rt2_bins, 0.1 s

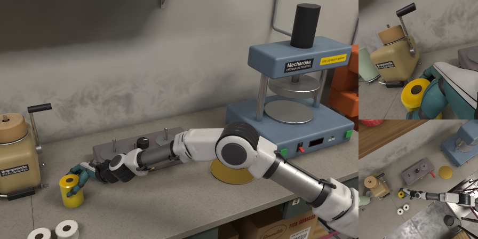R 969 -721 70, 79 -3 -61, -4 -100 0, 60, tips 15 9 124, 21 82 125, 4 85 125, -13 85 122. Camera 979 225 834, -35 -79 -50, -91 40 1

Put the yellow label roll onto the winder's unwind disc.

0 128 128 132 128 128 128 138 128 128 128 128 127 128 128 127 128 128 128 128
